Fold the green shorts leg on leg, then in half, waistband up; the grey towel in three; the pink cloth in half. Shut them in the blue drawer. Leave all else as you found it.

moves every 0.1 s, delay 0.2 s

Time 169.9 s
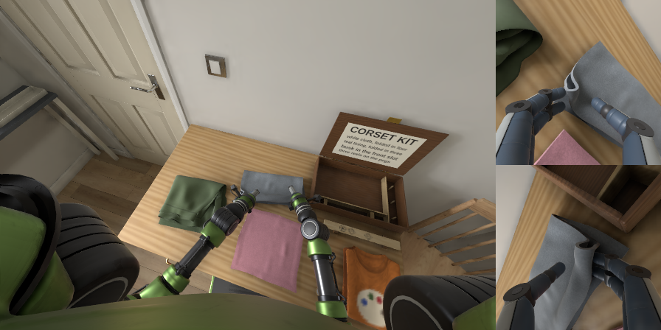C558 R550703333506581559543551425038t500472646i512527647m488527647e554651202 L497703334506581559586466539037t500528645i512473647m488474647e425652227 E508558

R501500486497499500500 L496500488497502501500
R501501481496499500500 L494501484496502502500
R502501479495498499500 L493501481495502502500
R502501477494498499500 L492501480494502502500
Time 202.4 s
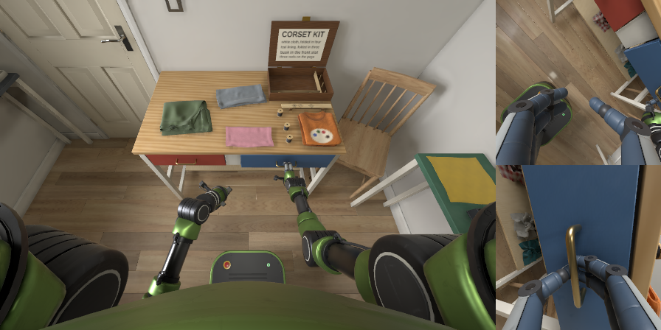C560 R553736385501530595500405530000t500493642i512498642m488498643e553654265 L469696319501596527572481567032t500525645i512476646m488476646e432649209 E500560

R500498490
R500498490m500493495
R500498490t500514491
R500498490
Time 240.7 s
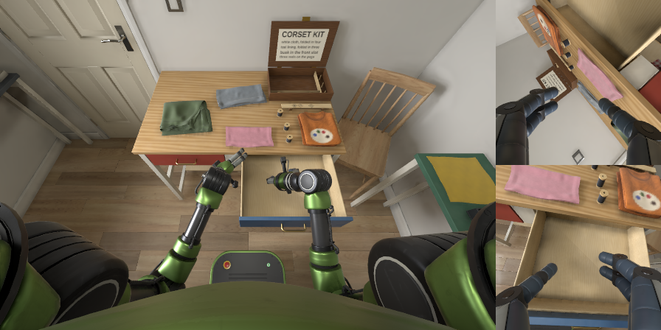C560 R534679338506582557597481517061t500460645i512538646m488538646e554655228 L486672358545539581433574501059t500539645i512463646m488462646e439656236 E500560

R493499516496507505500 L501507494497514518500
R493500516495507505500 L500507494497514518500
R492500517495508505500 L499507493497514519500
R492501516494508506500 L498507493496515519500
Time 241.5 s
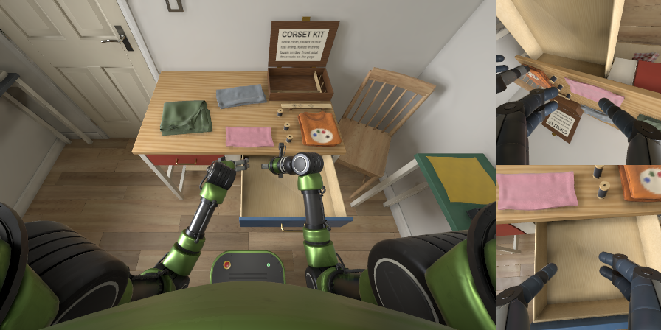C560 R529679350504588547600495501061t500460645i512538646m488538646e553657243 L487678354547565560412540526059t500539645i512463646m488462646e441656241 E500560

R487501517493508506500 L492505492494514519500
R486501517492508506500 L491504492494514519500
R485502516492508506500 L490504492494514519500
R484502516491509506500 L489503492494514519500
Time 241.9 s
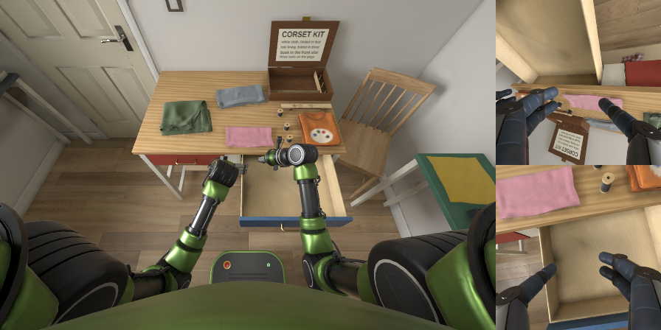C560 R525680356502592538599502490061t500460645i512538646m488538646e552656252 L485681351538579547411519541059t500539645i512463646m488462646e442657243 E500560

R483501515491509506500 L488502492493513519500
R481501516491509506500 L487500492493513519500
R480501516491509506500 L486500492492513519500
R479501515490509506500 L485498492492513519500
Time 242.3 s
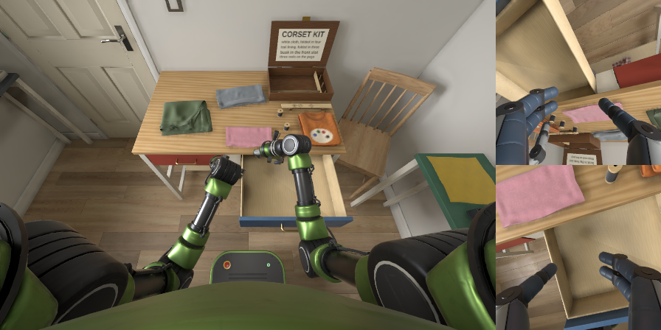C560 R519681362499596528598507480061t500460645i512538646m488538646e550655261 L481682348526590535416503554059t500539645i512463646m488462646e443657245 E500560

R478501514489509506500 L485498492492513519500
R481501511491508505500 L487497493493510516500
R485500508493506504500 L490497494494508512500
R491500504
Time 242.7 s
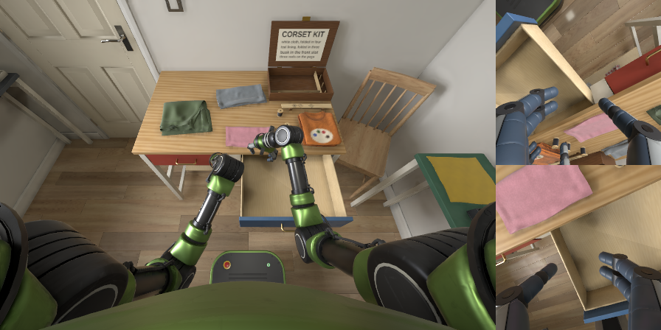C560 R512682367495598517594511468061t500460645i512538646m488538646e548653270 L476682345510597524426491567059t500539645i512463646m488462646e444656248 E500560

R496499501
hold
hold
hold
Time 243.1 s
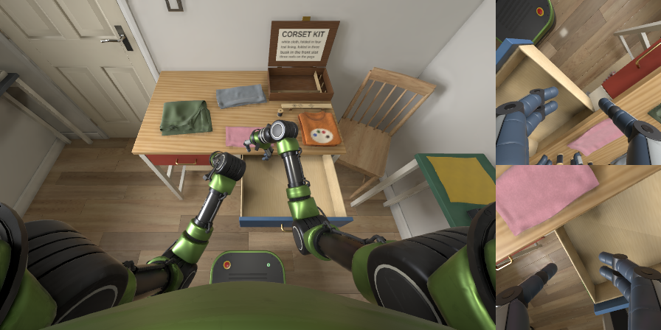C560 R508682369492599511592512462061t500460645i512538646m488538646e546651274 L473682344501598518432487572059t500539645i512463646m488462646e445656249 E500560

hold
hold
R500499498
hold
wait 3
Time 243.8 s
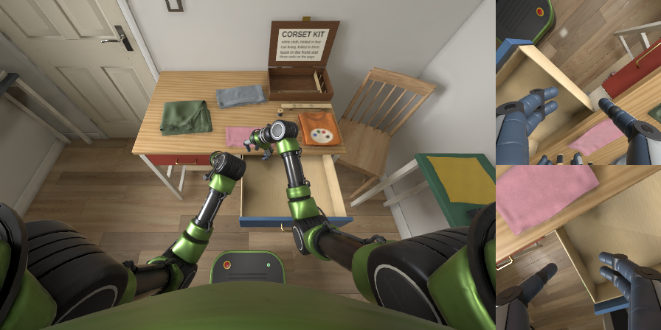C560 R508682369492599511592512463061t500460645i512538646m488538646e546651274 L473682344501598518432487572059t500539645i512463646m488462646e445656249 E500560

B503503498
B509507494
B516512490
B523517486
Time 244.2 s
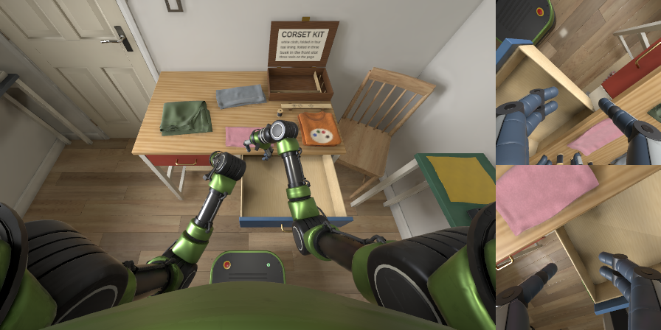C560 R508682369492599511592512463061t500460645i512538646m488538646e546651275 L473681344501598518432487572059t500539645i512463646m488462646e445656249 E500560

B529522482
B535527479
L498500500 B540530476
B545533472
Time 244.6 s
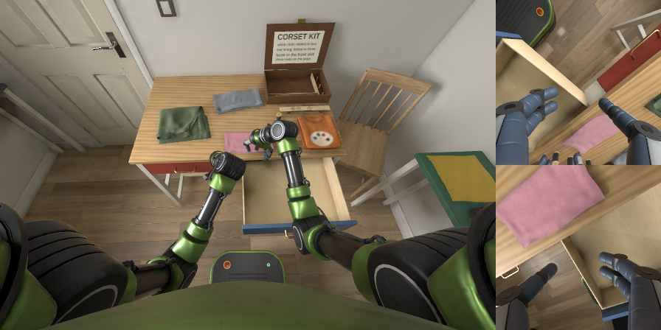C560 R508682369492599511592512463061t500460645i512538646m488538646e546651275 L473681345501598518432487572059t500539645i512463646m488462646e445656250 E500560

B549536470
B552539468
B554540466
B556542465
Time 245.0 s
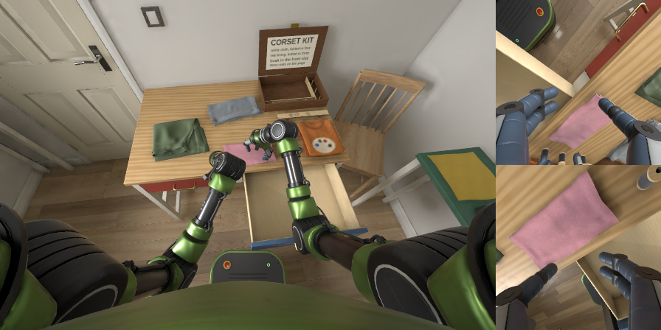C560 R508682369492599511592512463061t500460645i512538646m488538646e548651273 L473681345501598518432487572059t500539645i512463646m488462646e447656246 E500560

B558542465
B558542465
B557542465
B555541466
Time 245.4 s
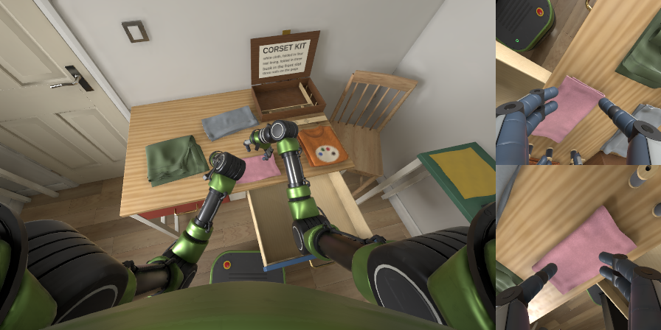C560 R508682369492599511592512463061t500460645i512538646m488538646e547651275 L473682344501598518432487572059t500539645i512463646m488462646e445656249 E500560

B553539468
B550537470
B546534472
B541530474
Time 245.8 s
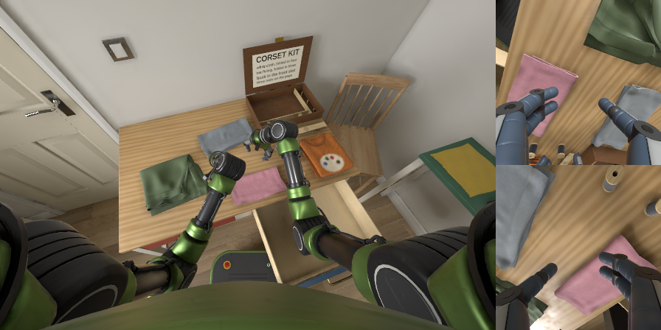C560 R509682369492599511592512463061t500460645i512538646m488538646e548651272 L473682344501598518432487572059t500539645i512463646m488462646e447656245 E500560

B535527478
B530523481
B524518485
B518513489
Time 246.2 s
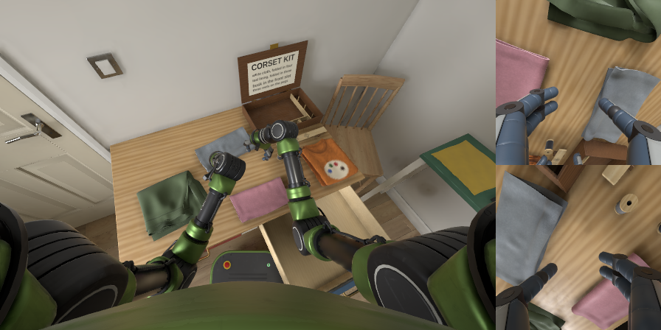C560 R508682368492599511592512463061t500460645i512538646m488538646e548651272 L473682343501598518432488572059t500539645i512463646m488462646e447656246 E500560

B511509493
hold
hold
hold
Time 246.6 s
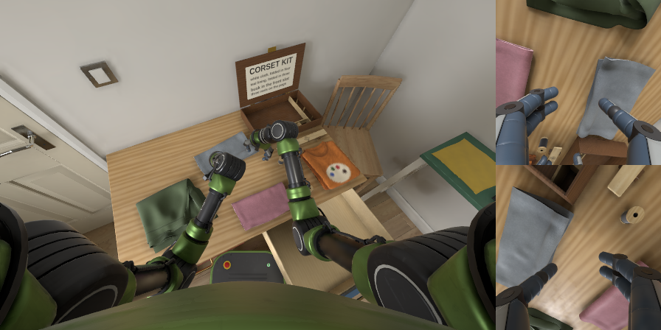C560 R509682368492599511592512463061t500460645i512538646m488538646e547651273 L473682343501598518432488572059t500539645i512463646m488462646e446656247 E500560

R498501503499500500500t500502500i500499500m500499500 L499501504499501501500t500495500i500505500m500505500 B500500500
R493503510t500508500i500494500m500494500 L495504511497502501500
R488507517497501499500t500502500i500498500m500498500 L491507519496503501500t500495500m500505500
R485509520497501499500t500509499i500493499m500493499 L489510523494505502500t500498500i500501500m500502500
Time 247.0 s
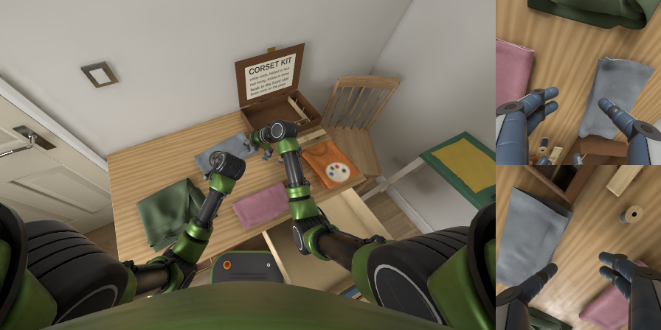C560 R508682370492599511592512463060t500461645i512538646m488538646e546651275 L472682345501598518432487573056t500537645i512464646m488464647e445656250 E500560

R484511521496501499500t500499500i500500501m500499500 L488512525494505502500t500491498i500506499m500506499
R484514521496501499500i500501500 L488514525494505503500t500497500i500502500m500502500
R485517520497501499500m500502501 L489517523495505503500t500492499i500507499m500507499
R486520519497501499500i500501500 L490520522496504502500t500503501i500499501m500499501
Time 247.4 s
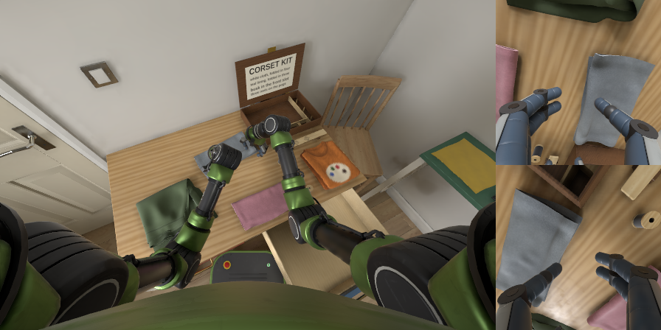C560 R503686376493600506592509461050t500467645i512533646m488533646e544648281 L469685352499599511436491577044t500530645i512469646m488469646e448656255 E500560

R487522516 L491524519497503502500
R489524514499501499500 L493526516498503501500
R492527510 L494528511i500499500m500499500
R494529507 L495528508
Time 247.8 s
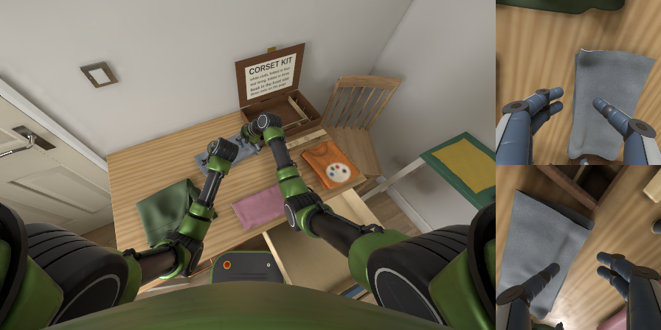C560 R498693382494600503591506460054t500464645i512535647m488535647e541644290 L466693360497600505440494580044t500531645i512470647m488470647e449655262 E500560

R496525504 L497525504500500500500
R498520501 L498520502
R500512500 L499512500
hold
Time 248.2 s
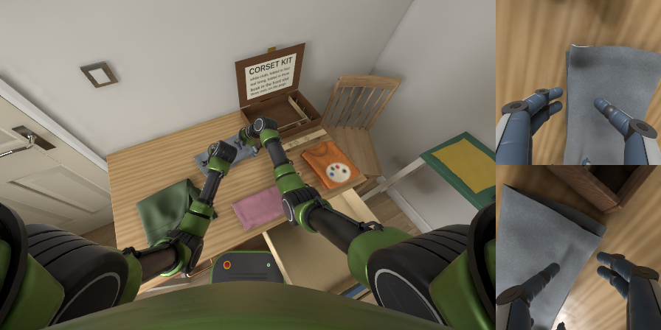C560 R496702385495600502591505459054t500464645i512535647m488535647e539641293 L464702362497600504441495581046t500532645i512469647m488469647e449654264 E500560

hold
R500499499
hold
hold
hold
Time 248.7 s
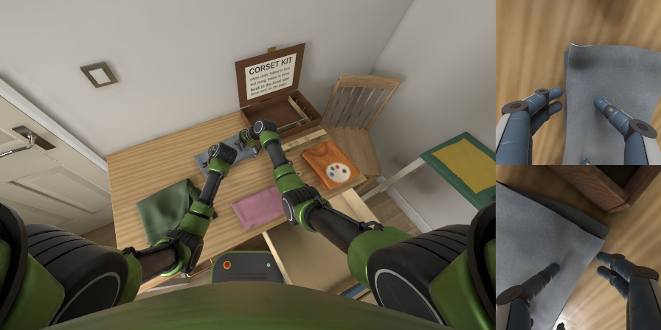C560 R496704385495600503591506459054t500464645i512535647m488535647e539641293 L464704363497600505441494581046t500532645i512469647m488469647e449654264 E500560

hold
L501499500
hold
hold
L500499499
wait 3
R500501499 L500501499
R500502499 L500502499
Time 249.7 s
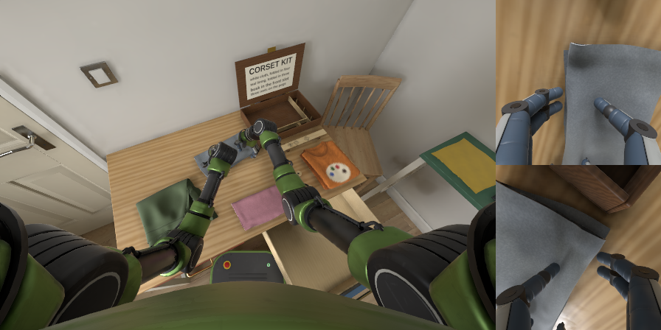C560 R496704385495600503591506459054t500464645i512535647m488535647e539641293 L464704363497600505441494581046t500532645i512469647m488469647e449654264 E500560

R500503499 L500504499
R500503499 L500504500
R500503499 L500504500
R500503499 L500503500
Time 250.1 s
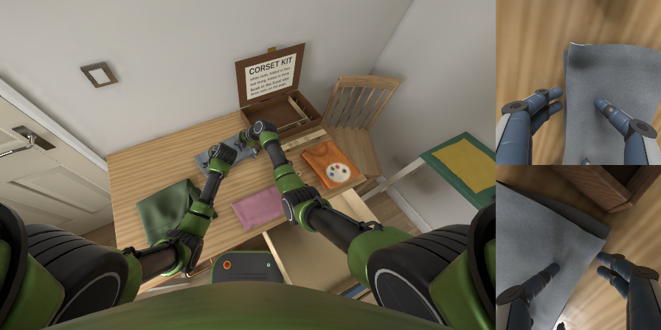C560 R496705385495600503591506459054t500464645i512535647m488535647e539641294 L464705363497600505441494581046t500532645i512469647m488469647e449654264 E500560

R500503499 L500503499
L500503499
L500503499
Rt500500501
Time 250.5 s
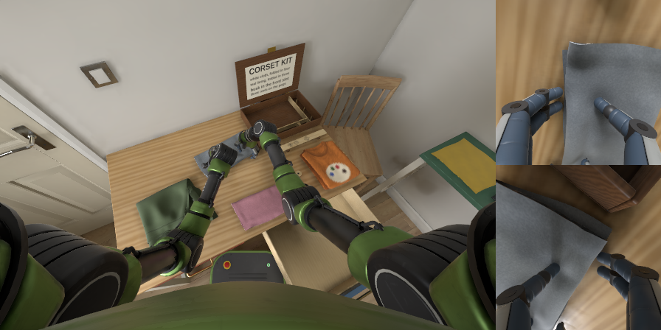C560 R496706385495600503591506459054t500464645i512535647m488535647e539641294 L464706363497600505441494581045t500532645i512469647m488469647e449654264 E500560

R500501499 L500502499
R500502500
Rt500499500 Lt500501501
R500502499
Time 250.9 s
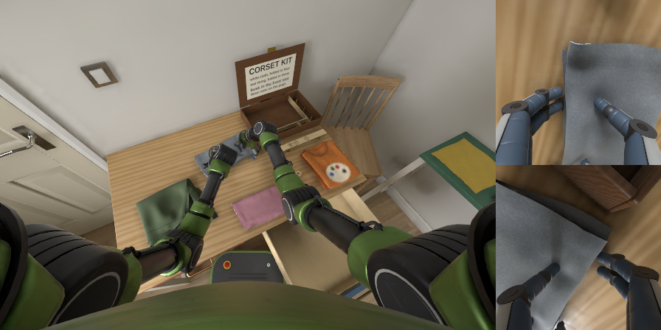C560 R496707385495600503591506459054t500464646i512535647m488535647e539641294 L464707363497600505441494581045t500531645i512469647m488469647e449654264 E500560

hold
R500501499499500500500
Lt500502500
hold
hold
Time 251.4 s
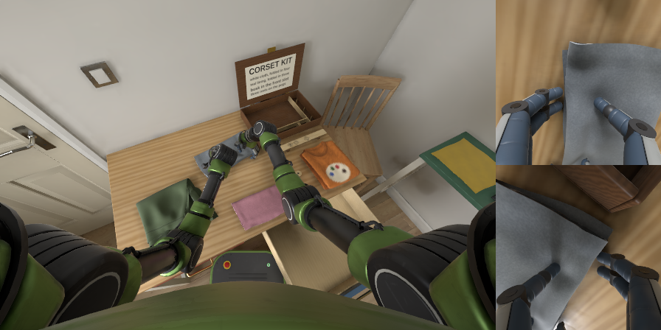C560 R496707386494600503591506460054t500465645i512535647m488535647e539641294 L464707363496600505441494581045t500532646i512469647m488469647e449654264 E500560

R500502499500500500500 L500502499500500500500
R500502499501500501500t500498501 L500503499501500501500
R500503499501500502500 L500503499502500502500
R501503499501500503500 L500503499503500502500
R501503499501500503500 L500502499503500502500
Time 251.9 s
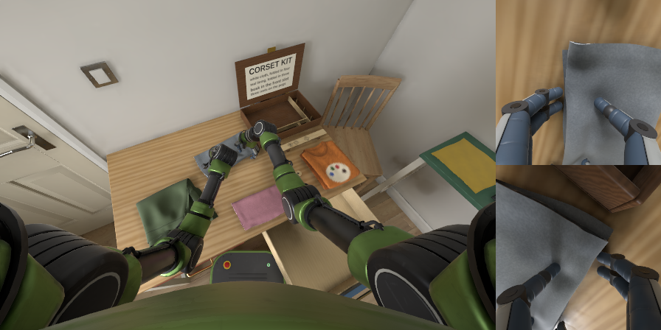C560 R496707386494600503591507460053t500465645i512535647m488535647e539641294 L464707363496600505441494581046t500532645i512469647m488469647e449654264 E500560

R501503499502500503500 L500502499503500502500
R500503499501500503500t500498500 L500503499503500502500t500502501
R500503499t500498500
R500503499
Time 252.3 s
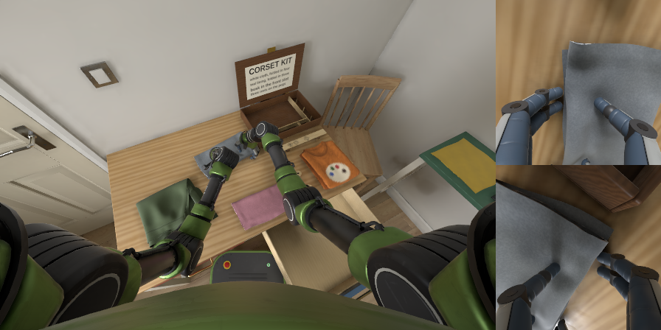C560 R496707386490599505591511460054t500464646i512535647m488535647e540642294 L464707363493599509441488580046t500532645i512469647m488469647e449655263 E500560

R500502499 L499502500
Lm500499500
R500503499
Rt500499499 Lt500501500
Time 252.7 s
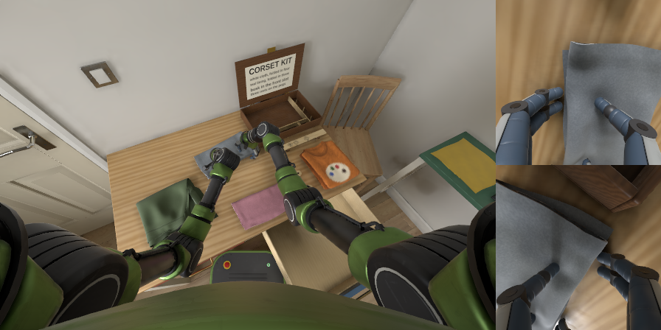C560 R496707386488599505591513460055t500463646i512535646m488535647e540642294 L464707363492599511442487580046t500533646i512469646m488470646e449655262 E500560

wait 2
R499503499t500504500i500495500m500495500 L499503500t500495500i500504501m500504501
R498502499501500501500 L498503501501500501500
R497502500t500505500 L498502502t500495500i500505500m500505500
R497502500501500502500t500505500i500495500m500495500 L497503502502500502500t500494500i500505500m500505500
